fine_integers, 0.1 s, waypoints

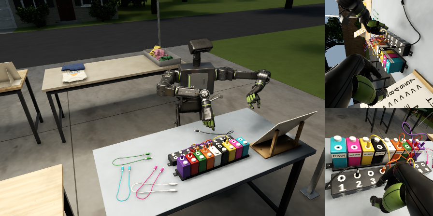R 578 19 110, 10 32 -94, 95 -31 -1, 12, tips 15 28 125, 15 67 125, 7 43 74, -10 40 66, -21 39 59. L 540 296 225, 71 9 -70, -14 99 0, 13, tips 15 -27 124, 15 -67 125, 6 -44 74, -10 -40 66, -22 -39 60. Base. Camera 1755 -350 935, -87 3 -49, 5 100 -4
57799,1940,11050,-23619,-17063,-3965,1246,1511,2764,12458,1506,6690,12517,662,4331,7389,-968,4049,6591,-2106,3856,5908,54025,29631,22545,-1630,23415,624,1311,1488,-2716,12437,1531,-6665,12528,639,-4390,7370,-969,-3996,6602,-2162,-3905,5959,0,0,0

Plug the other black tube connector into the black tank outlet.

55723,547,11050,-25190,-17494,-1340,1228,1528,2717,12415,1514,6694,12534,656,4350,7401,-976,4066,6524,-2081,3875,5879,54065,29534,22614,-1575,23392,599,1366,1507,-2727,12347,1486,-6703,12505,631,-4433,7345,-969,-3996,6607,-2120,-3913,5898,39,13,0
